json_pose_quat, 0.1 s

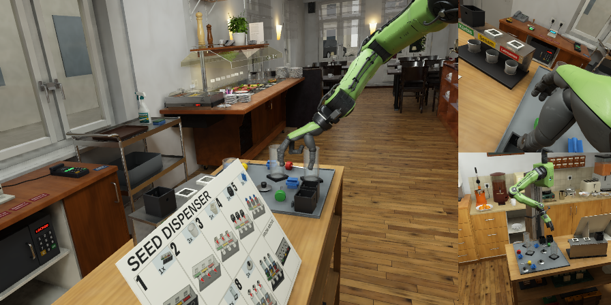R 362 -410 161, 23 14 -96, 75 -65 8, 71, tips 15 4 124, 23 90 126, 6 90 126, -10 40 66. Base. Camera 833 434 519, -28 -91 -30, -95 31 -8
{"arm": {"position": [0.362, -0.410, 0.161], "rotation": [0.017, -0.898, -0.417, -0.135], "gripper": 0.071, "thumb": [0.015, 0.004, 0.124], "index": [0.023, 0.090, 0.126], "middle": [0.006, 0.090, 0.126], "ring": [-0.010, 0.040, 0.066]}, "base": [0.000, 0.000, 0.000]}

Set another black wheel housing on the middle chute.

{"arm": {"position": [0.338, -0.397, 0.146], "rotation": [0.034, -0.922, -0.363, -0.131], "thumb": [0.015, 0.003, 0.124]}}
